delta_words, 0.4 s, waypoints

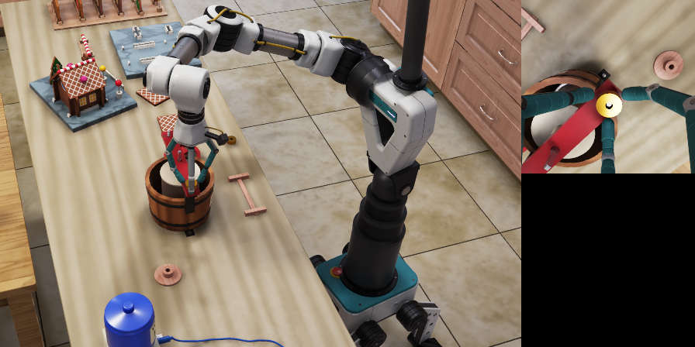R -91 1238 1301, 0 100 0, -82 0 -57, 36, tips 0 -25 199, 21 12 199, -21 12 199. Base. Camera 1435, 4 68 73, 100 -6 0

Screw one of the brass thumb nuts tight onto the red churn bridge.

R right 0 ccw 28 close 20t500510498i487493497m512493497
